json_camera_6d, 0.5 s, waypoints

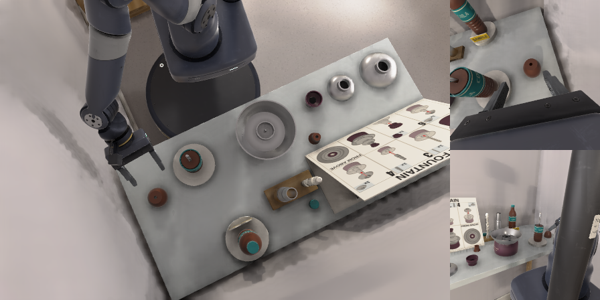R -214 64 919, 35 70 63, -87 50 -7, 76. Camera 1871, 0 -15 -99
{"arm": {"position": [-0.214, 0.064, 0.919], "rotation": [0.364, 0.519, -0.774, -0.865, 0.496, -0.074], "gripper": 0.076}}

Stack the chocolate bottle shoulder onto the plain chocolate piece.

{"arm": {"position": [-0.214, 0.109, 0.935], "rotation": [0.364, 0.523, -0.771, -0.869, 0.488, -0.079], "gripper": 0.076}}
